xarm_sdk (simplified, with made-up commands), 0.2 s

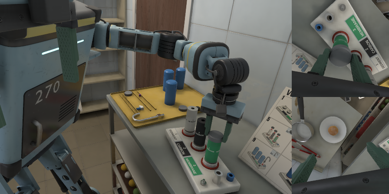R 320 -291 431, 0 0 -100, 0 100 0, 110. L 566 109 151, 1 2 -100, -94 34 0, 45. Base. Camera 500 -466 536, -25 86 -44, 95 30 4
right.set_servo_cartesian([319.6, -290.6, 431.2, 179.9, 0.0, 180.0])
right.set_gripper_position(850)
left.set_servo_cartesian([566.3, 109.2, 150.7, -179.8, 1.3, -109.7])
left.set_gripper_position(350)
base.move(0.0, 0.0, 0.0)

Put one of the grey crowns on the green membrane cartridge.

right.set_servo_cartesian([319.8, -290.4, 431.2, 179.9, 0.0, 180.0])
left.set_servo_cartesian([566.3, 109.2, 149.7, -179.8, 1.4, -109.8])
left.set_gripper_position(466)
base.move(-0.1, 0.0, 0.0)
